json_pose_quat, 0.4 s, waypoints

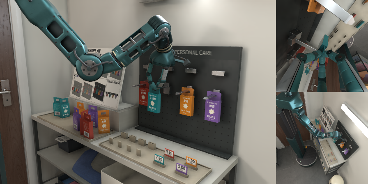R 541 34 255, -14 26 -96, -82 -58 -4, 1, tips 0 -11 153, 7 4 152, -6 4 152. Base. Camera 265 -838 427, 22 95 -21, 97 -23 0
{"arm": {"position": [0.541, 0.034, 0.255], "rotation": [0.086, -0.880, 0.451, 0.121], "gripper": 0.001, "thumb": [0.000, -0.011, 0.153], "index": [0.007, 0.004, 0.152], "middle": [-0.006, 0.004, 0.152]}, "base": [0.000, 0.000, 0.000]}

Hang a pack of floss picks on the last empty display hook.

{"arm": {"position": [0.562, 0.050, 0.253], "rotation": [0.121, -0.880, 0.448, 0.102], "gripper": 0.000, "thumb": [0.001, 0.001, 0.147], "index": [0.000, -0.003, 0.147], "middle": [0.005, 0.000, 0.146]}}
